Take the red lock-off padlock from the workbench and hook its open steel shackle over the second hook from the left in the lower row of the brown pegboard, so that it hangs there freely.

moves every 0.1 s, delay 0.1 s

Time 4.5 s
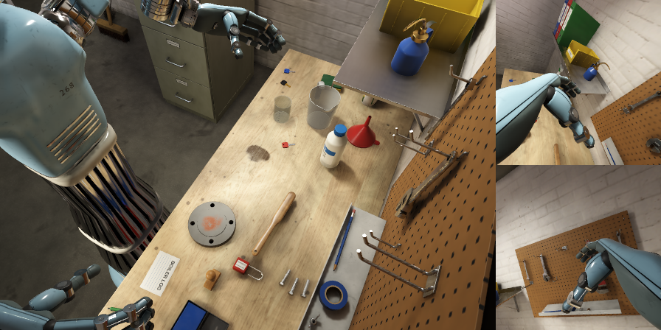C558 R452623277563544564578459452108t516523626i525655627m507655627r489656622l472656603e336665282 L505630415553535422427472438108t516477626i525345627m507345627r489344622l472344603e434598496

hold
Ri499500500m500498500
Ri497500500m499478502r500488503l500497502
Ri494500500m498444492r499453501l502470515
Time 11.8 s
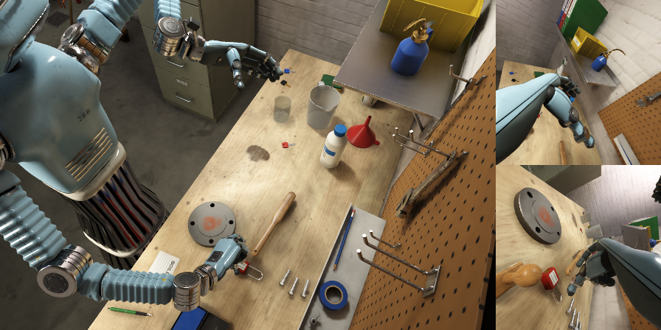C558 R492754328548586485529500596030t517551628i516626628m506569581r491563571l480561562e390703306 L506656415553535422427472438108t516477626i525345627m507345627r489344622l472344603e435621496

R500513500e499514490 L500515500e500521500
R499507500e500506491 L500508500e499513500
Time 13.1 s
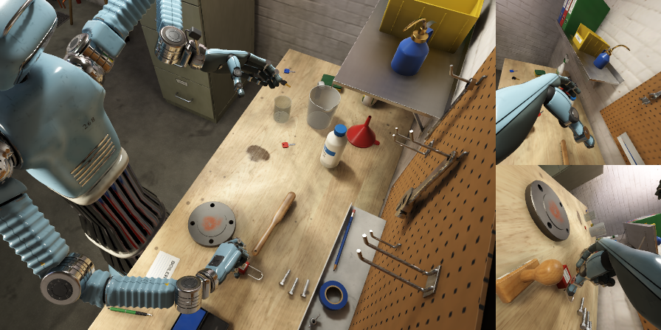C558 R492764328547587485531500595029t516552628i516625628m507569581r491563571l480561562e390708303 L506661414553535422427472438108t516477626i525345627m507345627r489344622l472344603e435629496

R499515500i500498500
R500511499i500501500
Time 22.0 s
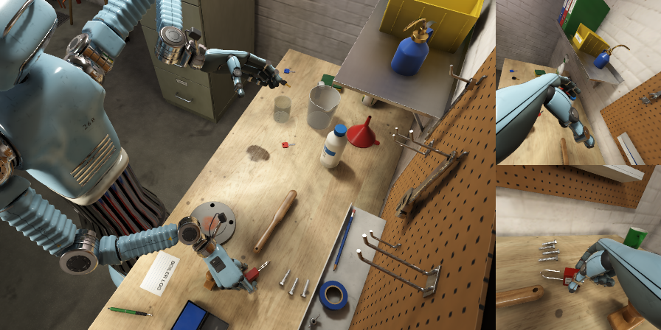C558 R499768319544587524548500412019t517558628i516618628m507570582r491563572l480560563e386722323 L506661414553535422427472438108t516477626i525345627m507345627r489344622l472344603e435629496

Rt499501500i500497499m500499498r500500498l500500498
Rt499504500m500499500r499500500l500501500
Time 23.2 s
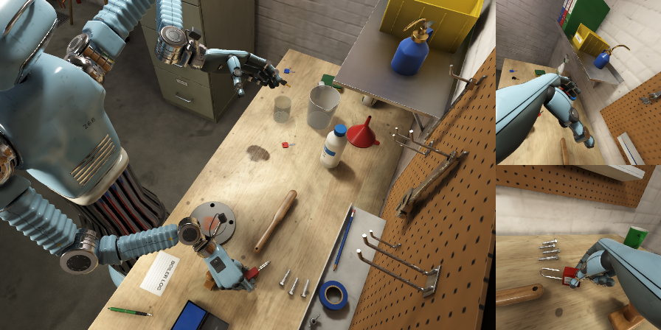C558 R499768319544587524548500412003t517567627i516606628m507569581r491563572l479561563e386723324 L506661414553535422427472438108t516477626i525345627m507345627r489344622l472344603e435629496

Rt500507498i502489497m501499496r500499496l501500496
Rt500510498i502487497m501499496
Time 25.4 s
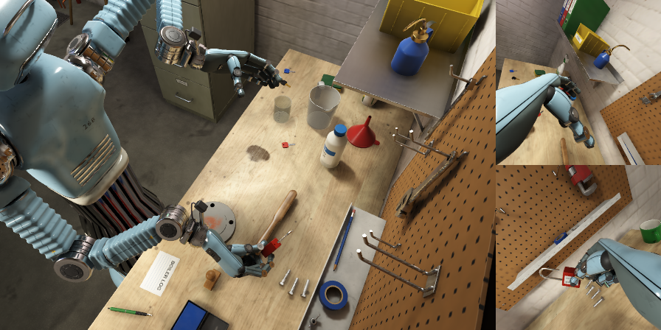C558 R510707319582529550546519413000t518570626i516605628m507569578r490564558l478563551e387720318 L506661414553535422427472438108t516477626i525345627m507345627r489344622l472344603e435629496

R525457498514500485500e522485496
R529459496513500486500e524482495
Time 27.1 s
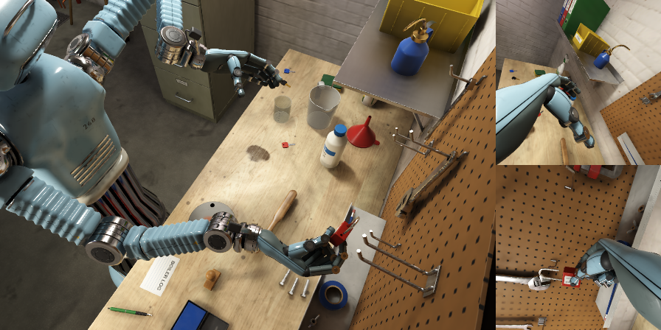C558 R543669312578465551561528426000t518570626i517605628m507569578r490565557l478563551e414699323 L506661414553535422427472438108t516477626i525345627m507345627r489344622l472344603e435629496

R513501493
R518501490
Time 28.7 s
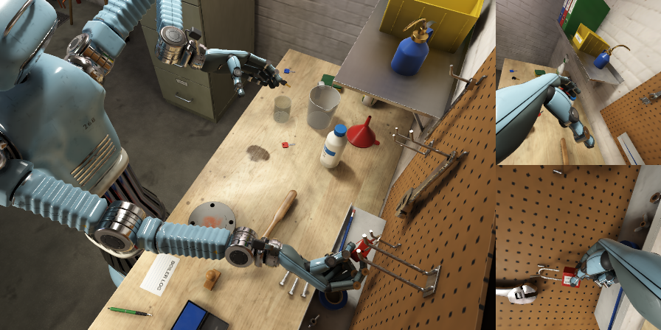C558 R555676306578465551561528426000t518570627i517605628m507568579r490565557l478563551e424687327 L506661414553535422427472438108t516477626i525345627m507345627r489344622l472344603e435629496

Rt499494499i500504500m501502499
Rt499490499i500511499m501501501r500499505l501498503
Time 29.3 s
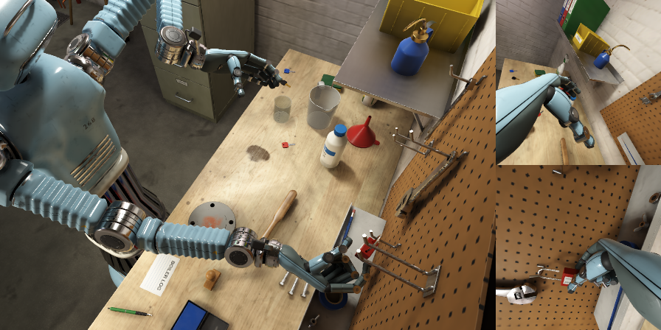C558 R555677305578465551561528426020t517557629i517617628m507570581r491563565l478561557e424687327 L506661414553535422427472438108t516477626i525345627m507345627r489344622l472344603e435629496

Rt499504499r500500503l501500502
Rt499503499
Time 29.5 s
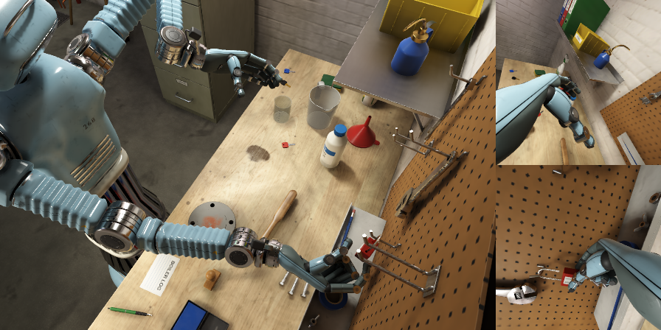C558 R555677305578465551561528426017t517560628i517617628m507570581r491563567l479561558e424687327 L506661414553535422427472438108t516477626i525345627m507345627r489344622l472344603e435629496

Rr500500503l501500502
Rr500500503l501500502
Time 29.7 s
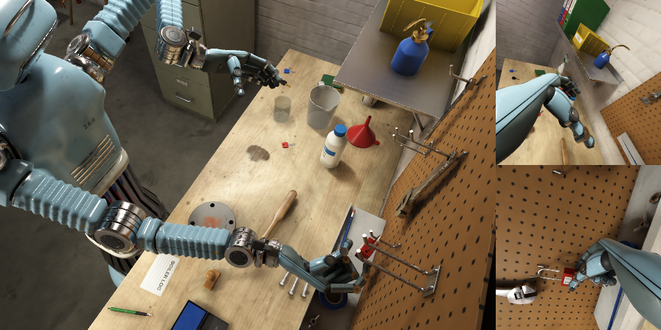C558 R555677305578465551561528426017t517560627i517617628m507570581r491563569l479561560e424687327 L506661414553535422427472438108t516477626i525345627m507345627r489344622l472344603e435629496

Rt499500500l501500503
R497500497t499502500i500497499m500499498r500500499l501500500
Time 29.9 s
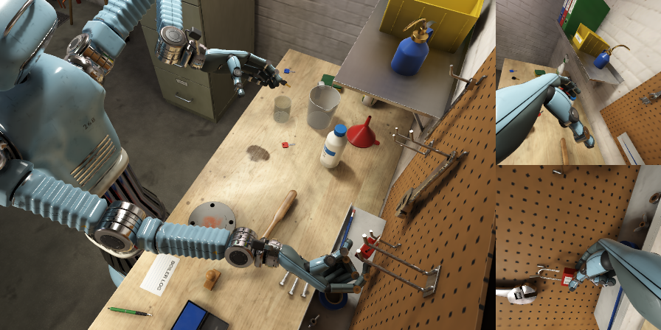C558 R555676305578465551561528426017t517560627i517617628m507570581r491563571l479561561e424687327 L506661414553535422427472438108t516477626i525345627m507345627r489344622l472344603e435629496

R494501493t499501500i499500500m500499500r500500501l501500501
R490502488
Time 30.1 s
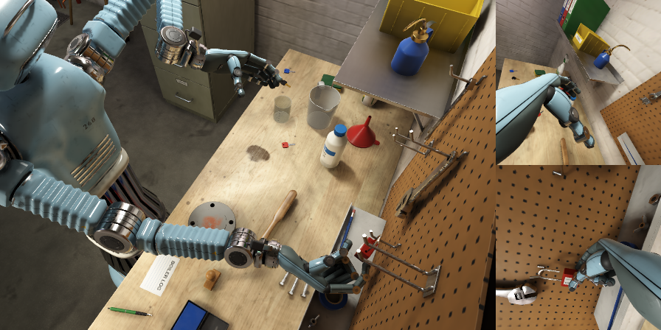C558 R554676305578465551561528426016t517560627i517616627m507570581r491563571l479561562e423687326 L506661415553535422427472438108t516477626i525345627m507345627r489344622l472344603e435629496

R485502485t499498500i500504500
R479504485
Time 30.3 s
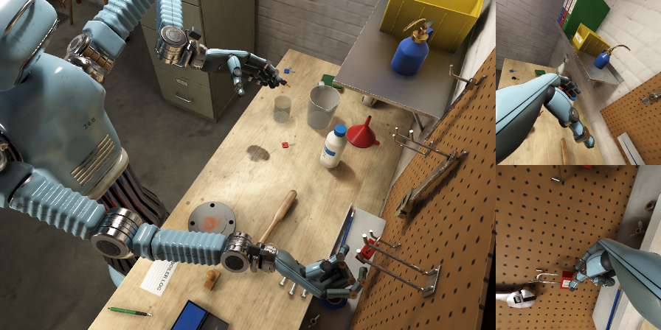C558 R552677302579465551561528426016t517560627i516617628m507570581r491563572l480561563e421689324 L506661415553535422427472438108t516477626i525345627m507345627r489344622l472344603e435629496

R474505488t499497500i500504500e475522477
R468507498t500493500i500507500e469528481
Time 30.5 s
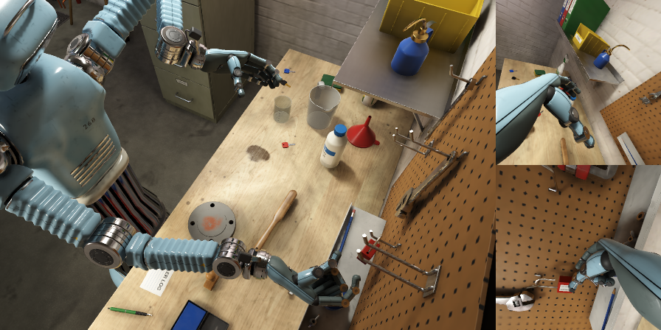C558 R547678299579465551560528425019t517559628i516619627m507569581r491563572l480561563e417693319 L506661414553535422427472438108t516477626i525345627m507345627r489344622l472344603e435629496

R463509509t500496500i500504500
R464508513t499491500i500508500
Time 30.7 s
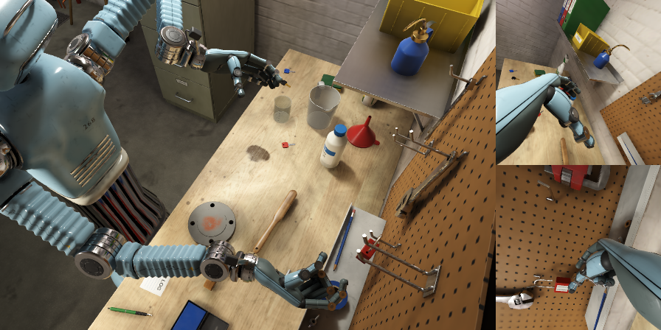C558 R539680299579465551560528425025t517555628i516624628m507569582r491563572l480561563e410699315 L506661414553535422427472438108t516477626i525345627m507345627r489344622l472344603e435629496

R470506512t499496500i500503500
R479504509t499493500i500506500
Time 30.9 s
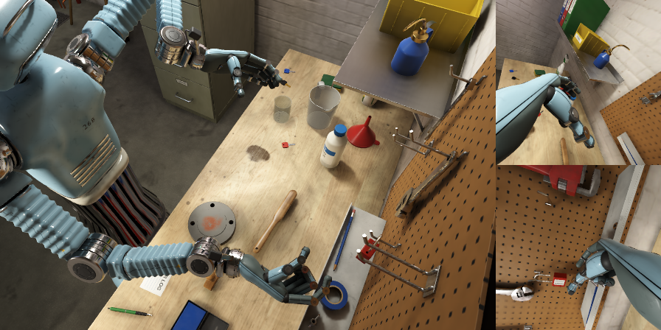C558 R532682302579465551560528425030t517552628i516627628m507569582r491563572l480561563e403707314 L506661414553535422427472438108t516477626i525345627m507345627r489344622l472344603e435629496

R486502505
R493501502
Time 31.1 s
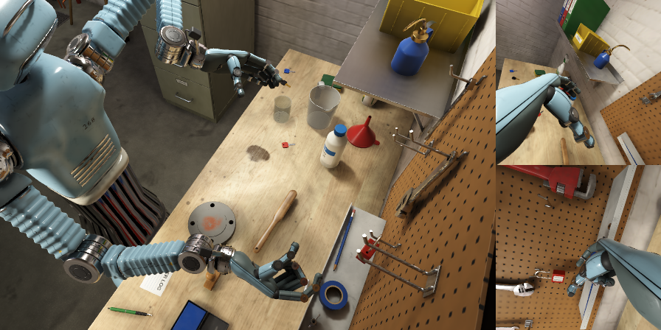C558 R528683304579465551561528426034t516549628i516630628m507569582r491563572l480561563e399711315 L506661414553535422427472438108t516477626i525345627m507345627r489344622l472344603e435629496

Rt500498500
hold
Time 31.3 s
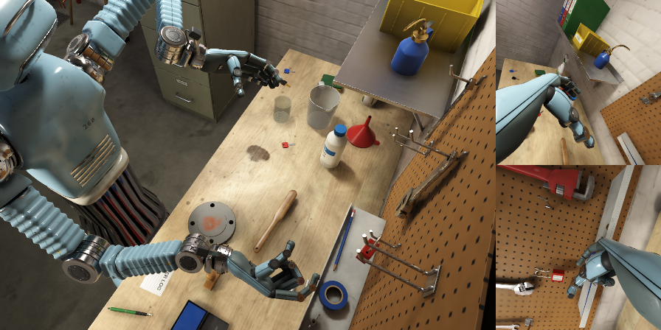C558 R527683304579465551561528426037t516547628i516631628m507569582r491563572l480561563e397712315 L506661414553535422427472438108t516477626i525345627m507345627r489344622l472344603e435629496

hold
hold
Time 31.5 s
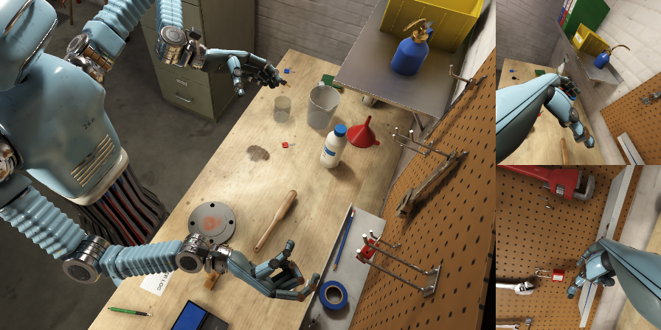C558 R527683304578465551561528426037t516546628i516631628m507569582r491563572l480561563e397712315 L506661414553535422427472438108t516477626i525345627m507345627r489344622l472344603e435629496

hold
hold
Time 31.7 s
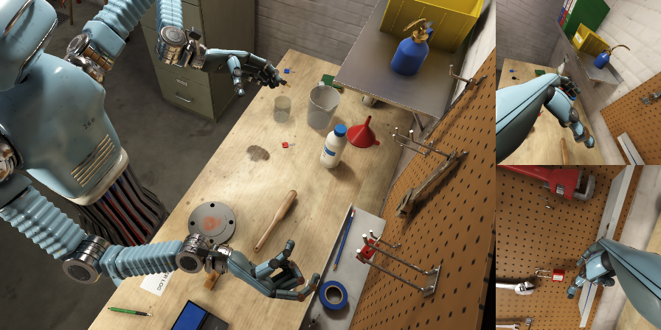C558 R527683304578465551561528426037t516546628i516631628m507569582r491563572l480561563e397712315 L506661414553535422427472438108t516477626i525345627m507345627r489344622l472344603e435629496

hold
hold
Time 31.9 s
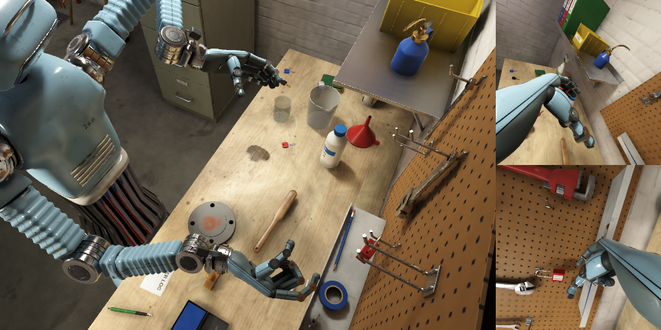C558 R527683304578465551561528426037t516546628i516631628m507569582r491563572l480561563e397712315 L506661414553535422427472438108t516477626i525345627m507345627r489344622l472344603e435629496

hold
hold
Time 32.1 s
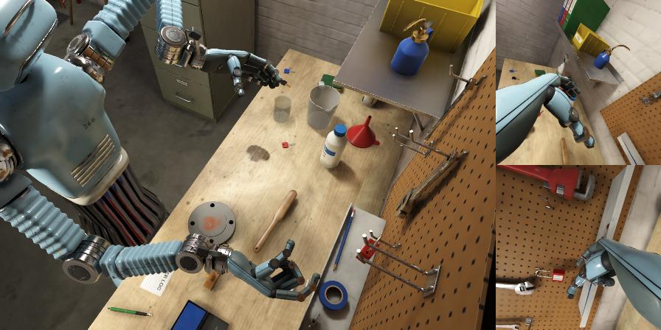C558 R527683304578465551561528426037t516546628i516631628m507569582r491563572l480561563e397712315 L506661414553535422427472438108t516477626i525345627m507345627r489344622l472344603e435629496

done
